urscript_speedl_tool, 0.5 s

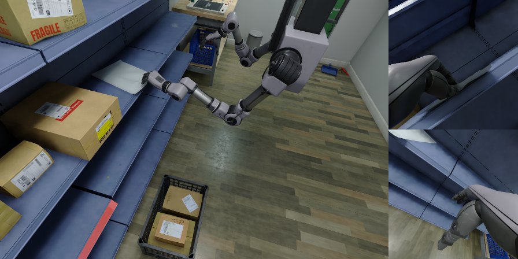R 160 602 1303, 0 100 0, -94 0 34, 96, tips 15 -12 123, 26 105 124, 5 106 125, -16 106 122, -40 102 103. L -204 644 966, -72 56 41, 49 83 -27, 0, tips 12 -36 125, 21 -49 125, 5 -50 125, -11 -47 121, -28 -49 110. Base. Camera 1586, 7 72 69, 100 -10 0

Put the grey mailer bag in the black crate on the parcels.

speedl(in_tool([0.000, 0.000, 0.000, 0.00, 0.00, 0.00]), a=5) # right
rq_move(0) # right
set_thumb([0.000, 0.000, 0.000]) # right
set_index([0.000, 0.000, 0.000]) # right
set_middle([0.000, 0.000, 0.000]) # right
set_ring([0.000, 0.000, 0.000]) # right
set_little([0.000, 0.000, 0.000]) # right
speedl(in_tool([0.000, -0.041, -0.061, 0.00, 0.00, 0.00]), a=5) # left
rq_move(255) # left
set_thumb([0.000, 0.000, 0.000]) # left
set_index([0.000, 0.000, 0.000]) # left
set_middle([0.000, 0.000, 0.000]) # left
set_ring([0.000, 0.000, 0.000]) # left
set_little([0.000, 0.000, 0.000]) # left
set_base([0.000, 0.000, 0.000])
